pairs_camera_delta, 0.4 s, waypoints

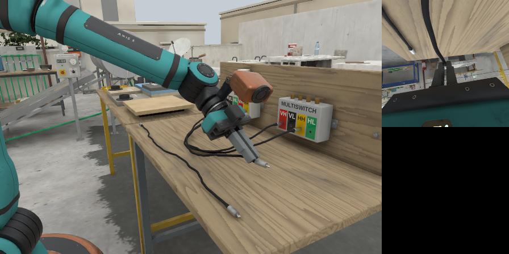R 134 63 564, 52 78 -35, 74 -22 63, 7. Camera 317, -3 -95 -30

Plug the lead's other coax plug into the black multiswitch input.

position x=+33 y=-34 z=+66 rotation rx=+2.8 ry=-27.9 rz=-3.4 grip=-7
